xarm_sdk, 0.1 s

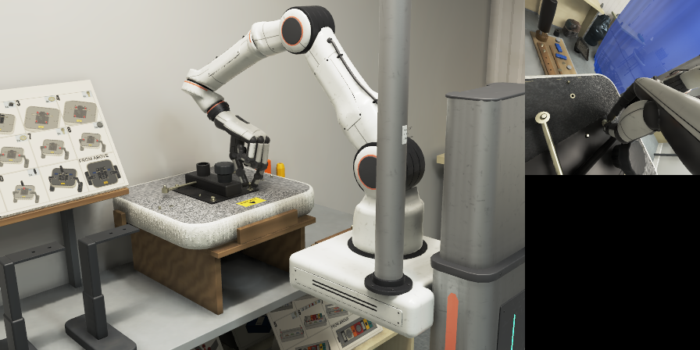R 536 -19 280, -12 14 -98, -84 -55 2, 0, tips 21 52 177, 23 79 178, 9 63 95, -14 59 84, -30 57 76. Base. Camera -692 1026 748, 72 -64 -27, -67 -74 -3
arm.set_servo_cartesian([536.3, -19.0, 280.2, 178.8, 10.4, -56.9])
arm.set_gripper_position(0)
arm.move_thumb(21.3, 51.8, 176.9)
arm.move_index(23.2, 79.4, 178.2)
arm.move_middle(9.0, 63.2, 94.7)
arm.move_ring(-14.3, 59.3, 84.1)
arm.move_little(-30.5, 57.5, 76.3)
base.move(0.0, 0.0, 0.0)

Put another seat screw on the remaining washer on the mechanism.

arm.set_servo_cartesian([536.2, -19.5, 277.4, 178.8, 10.4, -57.0])
arm.move_thumb(22.1, 57.7, 175.4)
arm.move_index(23.8, 73.5, 176.7)
arm.move_middle(8.9, 63.2, 94.5)
arm.move_ring(-14.6, 59.7, 83.9)
arm.move_little(-29.8, 57.4, 76.3)
base.move(0.1, -0.1, 0.0)
